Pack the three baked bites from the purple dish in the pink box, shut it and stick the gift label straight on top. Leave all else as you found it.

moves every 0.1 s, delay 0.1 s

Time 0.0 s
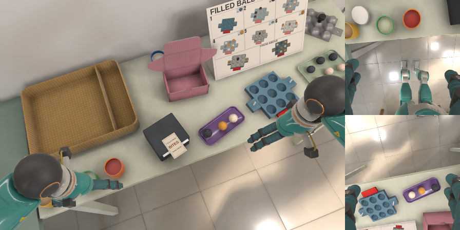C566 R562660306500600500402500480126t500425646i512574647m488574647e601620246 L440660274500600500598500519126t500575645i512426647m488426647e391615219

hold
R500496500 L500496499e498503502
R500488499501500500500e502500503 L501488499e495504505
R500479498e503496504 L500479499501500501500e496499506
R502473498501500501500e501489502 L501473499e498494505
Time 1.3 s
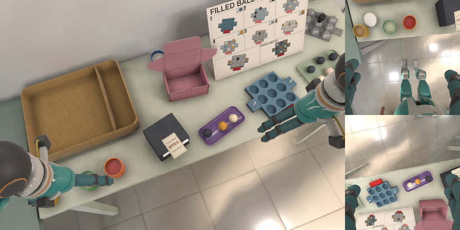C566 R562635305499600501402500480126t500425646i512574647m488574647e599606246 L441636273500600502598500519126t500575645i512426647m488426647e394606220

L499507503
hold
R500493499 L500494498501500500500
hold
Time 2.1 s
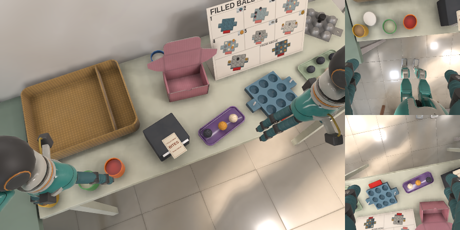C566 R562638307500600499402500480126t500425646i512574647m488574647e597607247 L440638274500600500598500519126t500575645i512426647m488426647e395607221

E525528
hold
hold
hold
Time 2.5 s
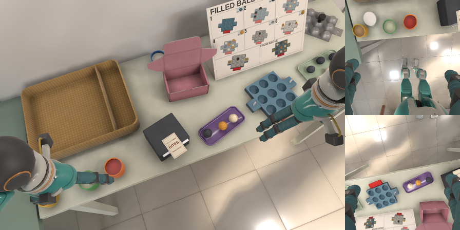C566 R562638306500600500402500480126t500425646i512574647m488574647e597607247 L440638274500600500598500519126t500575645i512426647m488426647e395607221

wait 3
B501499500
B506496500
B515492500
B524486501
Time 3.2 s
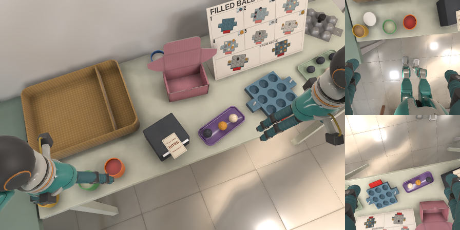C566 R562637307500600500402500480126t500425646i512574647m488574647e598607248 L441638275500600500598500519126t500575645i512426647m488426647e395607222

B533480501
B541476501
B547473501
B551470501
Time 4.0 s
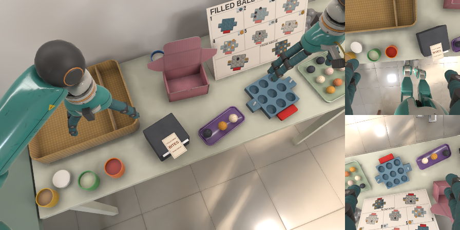C566 R576638349500600500402500479126t500425646i512574647m488574647e611607290 L454638316500600500598500520126t500575645i512426647m488426647e409607263

B552469501
B548472501
B542475501
B535479501
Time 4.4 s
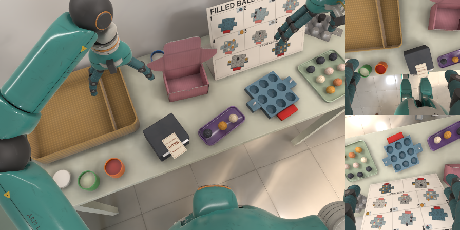C566 R584638375500600499402500479126t500425646i512574647m488574647e620607316 L463638342500600500598500520126t500575645i512426647m488426647e418607288

B527484501
B518490501
L499499497 B509495500
hold
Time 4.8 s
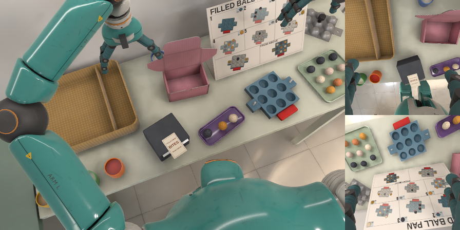C566 R588638390500600499402500479126t500425646i512574647m488574647e624607330 L467638356500600500598500520126t500575645i512426647m488426647e422607302

hold
hold
hold
hold
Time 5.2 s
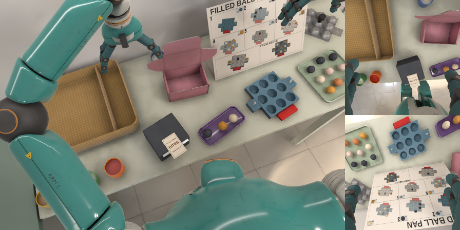C566 R588637389500600500402500479126t500425646i512574647m488574647e625606330 L467637355500600500598500520126t500575645i512426647m488426647e422607302

hold
hold
R499501499500499500500t500501500i500499500m500499500 Lt500499500i500501500m500501500
R496506495500495500500t500509500i500491500m500491500 L499501500500504499500t500491500i500509500m500509500e497497496
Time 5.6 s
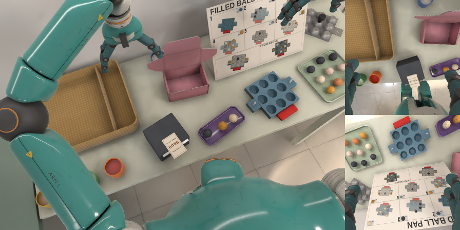C566 R588638389500600500402500479126t500425646i512574647m488574647e625607330 L467638356500600500598500520126t500575645i512426647m488426647e422607302

R491513490501488500500t500512500i500488500m500488500e509498493 L497501500501509497500t500488500i500512500m500512500e494494492
R483522482502479501500t500511500i500489500m500489500 L495501499503515494500t500489500i500511500m500511500e489493487
R475529475502470501500t500508499i500490499m500490499 L493500497504521492500t500492500i500511500m500511500e485498485
R471538470502465500500t500507500i500489500m500489500 L491503497504524491500t500493500i500511500m500511500
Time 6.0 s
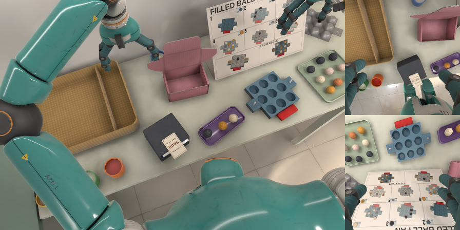C566 R584643385499600501408500461108t500436646i512562647m488562647e628607328 L466638356505600502600495507109t500564646i512438647m488438647e420605299

R470539470503463500500t500506500i500489500m500489500 L491503499505526491500t500494500i500511500m500511500
R470540469502463500500t500506500i500488500m500488500 L491503498507527491500t500494500i500511500m500511500
R470539468502463500500t500507500i500489500m500489500 L491502497508527491500t500494500i500511500m500511500
R470539468503463500500t500508500i500489500m500489500 L490502497509527491500t500493500i500511500m500511500
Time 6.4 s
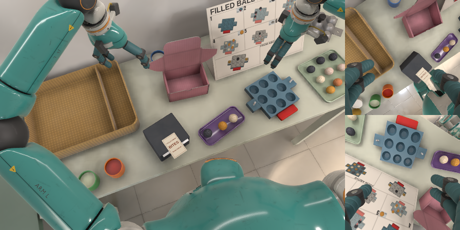C566 R571660372498600504442503418088t500444646i512549647m488549647e633612327 L463639355520598505593483468089t500556646i512450647m488450647e412609294

R470539468503462499500t500508500i500488500m500488500 L491503498510526491500t500492500i500511500m500511500
R470540469503462499500t500509500i500488500m500488500 L491503498511526492500t500491500i500512500m500512500
R470540469503463499500t500509500i500488500m500488500 L491503498512526492500t500491500i500512500m500512500
R472538470504465498500t500509500i500495500m500495500 L491503498514525492500t500491500i500512500m500512500
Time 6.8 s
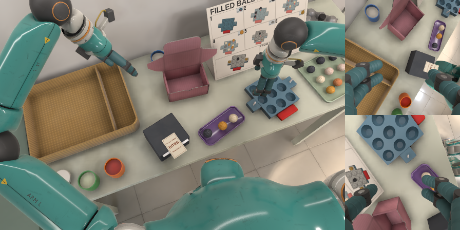C566 R558678357496600508497508400065t500454646i512536647m488536647e631619330 L459640354535593508570480431067t500547646i512463647m488463647e405616289

R474534473504468498500t500511500i500495500m500495500 L491503498514524493500t500491500i500512500m500512500e488511486
R480525480502476499500t500512500 L491502498514523493500t500489500i500506500m500506500
R487516487501485499500t500503499i500495499m500495499 L493502498513521494500t500488500i500505500m500505500
R494508494501493500500t500511497i500490497m500490497 L495502499510515496500t500487500
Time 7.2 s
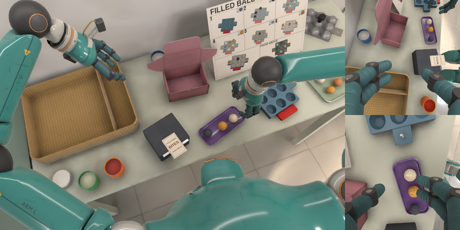C566 R547692346494599511543512411045t500466646i512528647m488528647e624626337 L456641353550586512538491408042t500536646i512476647m488476647e400621283

R499502498t500503499i500498499m500498499 L497502500507509497500t500496499i500505499m500505499
Rt500510498i500495499m500495499 Lt500489496i500510497m500510497
Rt500499501i500505501m500505501 L499500499501501500500t500496499i500502499m500502499
Ri500505501m500505501 Lt500491498i500504499m500504499
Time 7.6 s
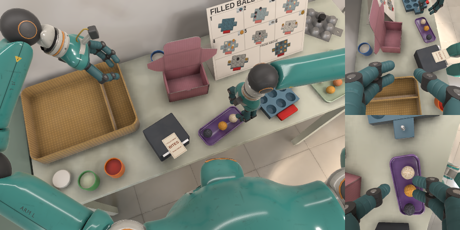C566 R545695344494599511549513414032t500473644i512523645m488523645e623627338 L454642353556582513523500403026t500525645i512482646m488482646e398624281

Lt500501501i500495501m500495501
R500501500499500499500t500498501 Lt500502501
R500504500498501497500
R499509500497502495500
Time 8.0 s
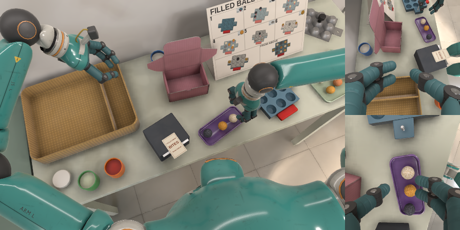C566 R545695344494599510549512413038t500472645i512527646m488527646e623627338 L454641353556582513522500403022t500521644i512481646m488481646e398624280

R498516501494505491500
R498521501491506487500
R498523500492505488500
R499522500494504491500
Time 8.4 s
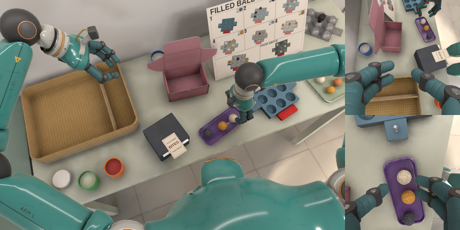C566 R545701344508600501544498410039t500471646i512527646m488527646e614630342 L454641353556582513522500403025t500522645i512480646m488480646e398624280

R500519500497503495500
R500516500499501498500t500504500i500497500m500497500e494506503 L501500500
R501513500t500511500i500490500m500490500
R500509500t500502499i500499500m500499500
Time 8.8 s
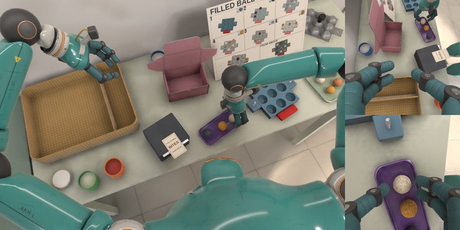C566 R545710344517598495539488409038t500472646i512527646m488527646e608635345 L454641353556582513522500403025t500522645i512480646m488480646e398624281

R500505500t500502500i500499500m500499500
Rt500504500i500496500m500496500
Rt500504500i500496500m500496500
Rt500504500i500496500m500496500
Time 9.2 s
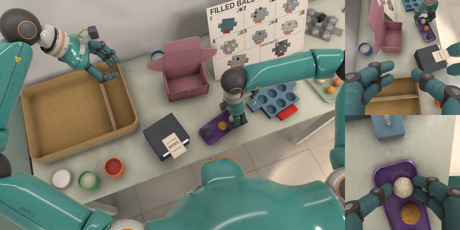C566 R545712344517598495540489409028t500477645i512523646m488523646e608636345 L454641353556582513522500403025t500522645i512480646m488480646e398624281

Ri500499500m500499500
Rt500503500i500499500m500499500
R500499500t500503499m500498500
R500494500
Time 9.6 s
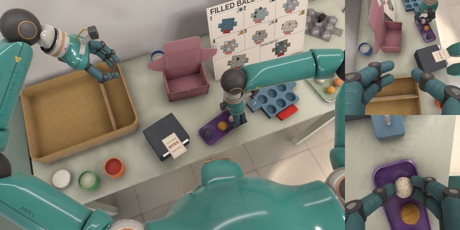C566 R545712344517598495540489409022t500481646i512520646m488520647e608636345 L454642353556582513522500403025t500522645i512480646m488480646e398624281

R500488500i500498499
R499479501500502500500i500498500
R497473502501505499500
R493475505503511498500
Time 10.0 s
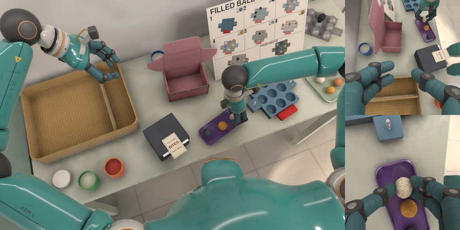C566 R545707344517598495538489408020t500482645i512519646m488520647e608634345 L454642353556582513522500403025t500522645i512480646m488480646e398624281

R488482508504519497500
R484488512506526496500
R481492514508529496500
R479494516509531496500
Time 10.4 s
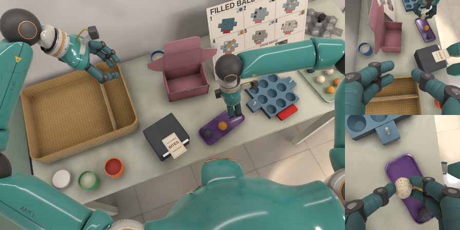C566 R540698348520598496512494401020t500482645i512519647m488520647e602629346 L454642353556582513522500403025t500522645i512480646m488480646e398624281

R478493516509532496500e471492503
R478493516510531496500
R477493517510531497500t500502500
R475493519510531497500
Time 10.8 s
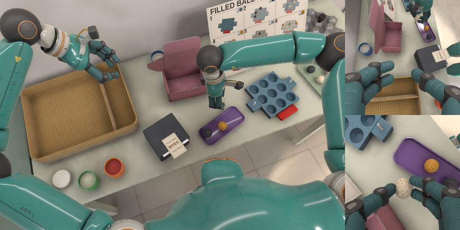C566 R531695355526597499465509407020t500482645i512519647m488519647e589626348 L454641353556582513522500403025t500522645i512480646m488480646e398624281

R474493520511531497500
R472493521512531497500m500498499
R471493521512530497500i500498499
R470494522512529498500
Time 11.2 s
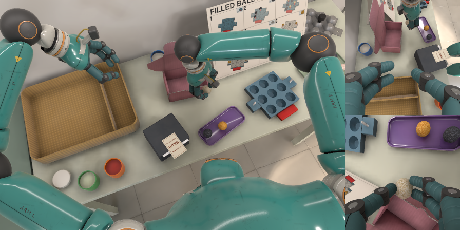C566 R519692364531595501427524436019t500483645i512519647m488519647e573625347 L454642353556582513522500403025t500522645i512480646m488480646e398624281

R471495522511526498500m500498500
R476496518509519498500i500499500
R484498512506512499500
R493499506504506500500
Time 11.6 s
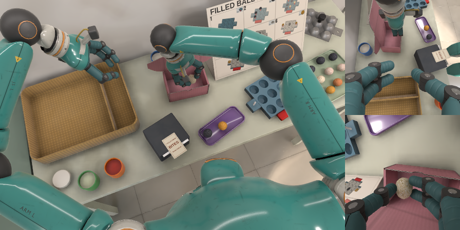C566 R507690373535593504411535472018t500483645i512518646m488519647e555626343 L454642353556582513522500403025t500522645i512480646m488480646e398624281

hold
hold
hold
R501504500
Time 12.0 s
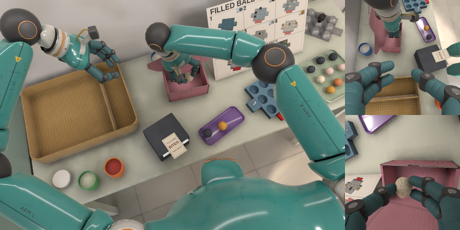C566 R505690374536593505409536478018t500483645i512518646m488518647e552626341 L454641353556582513522500403025t500522645i512480646m488480646e398624281

R502508501
R504515502
R505521502
R505524501
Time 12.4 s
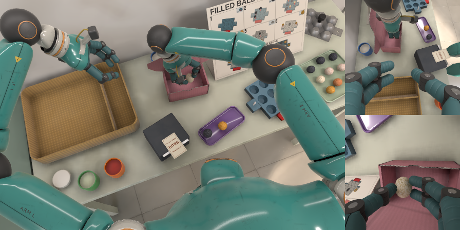C566 R506693375536593505409536478018t500483645i512518646m488518647e553628342 L454642353556582513522500403025t500522645i512480646m488480646e398624281

R505524501
R505524501
R504523501
R503519500
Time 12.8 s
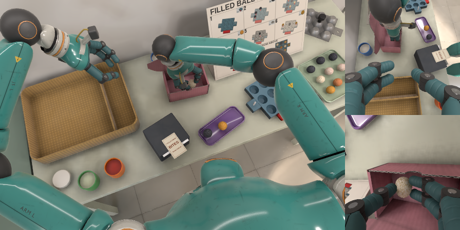C566 R508704375536593505409536478018t500483645i512518646m488518647e555634343 L454642353556582513522500403025t500522645i512480646m488480646e398624281

R503515500
R502511500t500499500i500501500m500501500
R501508500t500495500i500504500m500504500
R501504501t500492500i500506500m500506500
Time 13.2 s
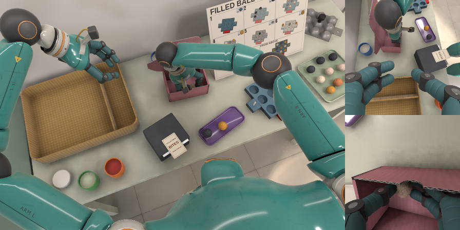C566 R510711375536593505409536478018t500483645i512518646m488518647e555638343 L454641353556582513522500403025t500522645i512480646m488480646e398624281

Rt500493500i500506500
hold
R500500500499501500500
hold
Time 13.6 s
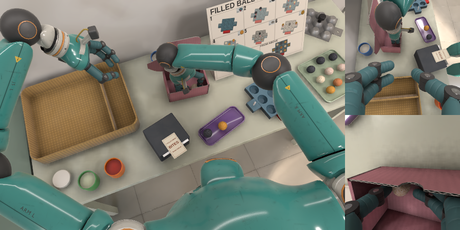C566 R510712375536593505409536478032t500475645i512524646m488524647e555638343 L454641353556582513522500403025t500522645i512480646m488480646e398624281

R500501499500500500500
hold
hold
R499494500
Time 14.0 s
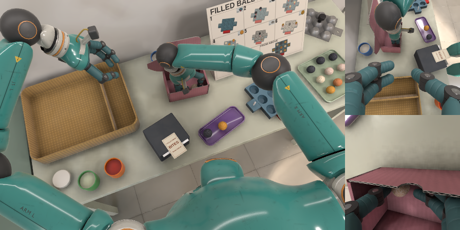C566 R510712375536593504409536478033t500474645i512525646m488524647e555639343 L454642353556582513522500403025t500522645i512480646m488480646e398624281

R498488500
R497480500
R495473500
R495468499
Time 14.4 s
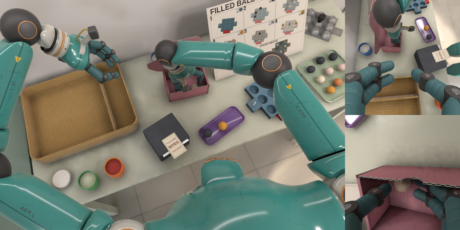C566 R509707375536593504409536479033t500474645i512525646m488524647e555636343 L454642353556582513522500403025t500522645i512480646m488480646e398624281

R496468497500499502500t500497500i500503500m500503500
R504474489499497505500
R513481480498495509500
R522490473498493513500
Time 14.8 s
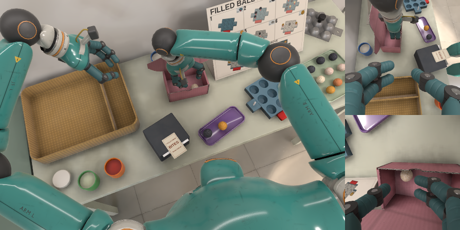C566 R508694373532595505408532476037t500472646i512527646m488526647e559628344 L454642353556582513522500403025t500522645i512480646m488480646e398624281

R527497468497492515500
R530502463497491516500
R534506458497490517500
R536508455498490517500
